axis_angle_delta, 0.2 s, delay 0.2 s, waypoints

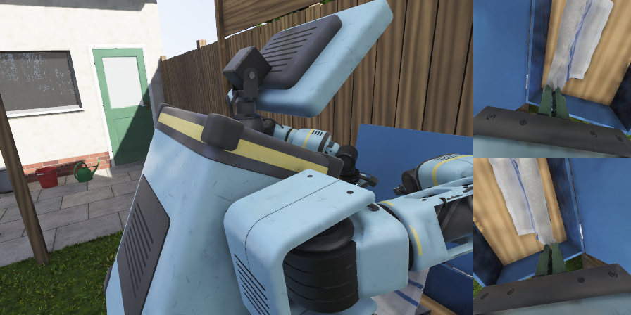R 610 -107 294, 26 -1 -97, 96 -5 26, 4. L 619 144 294, 25 -2 -97, -97 5 -25, 4. Base. Camera -154 -468 776, 43 86 -28, 89 -46 -6

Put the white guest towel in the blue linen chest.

right position: 0.4 0.0 -0.7; rotation: -0.05 -0.98 -0.20 0.1; gripper: 0.4
left position: 0.4 0.0 -0.7; rotation: 0.12 -0.99 -0.06 0.1; gripper: 0.3
base: 0.0 0.0 0.0
